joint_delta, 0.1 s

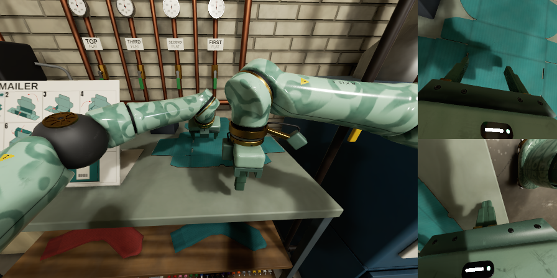R joints 133 20 -89 98 -109 117 130, 523 -43 909, 1 0 -100, -100 0 -1, 0. L joints 126 7 -101 55 -129 82 37, 805 72 886, 60 8 -79, 12 -99 0, 80. Torso joints 101. Base. Head 5 28. Camera 280 8 1155, 88 8 -47, 9 -100 0

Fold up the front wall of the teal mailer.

R495503499506497496504501 L482505494512488487524500 B500500500
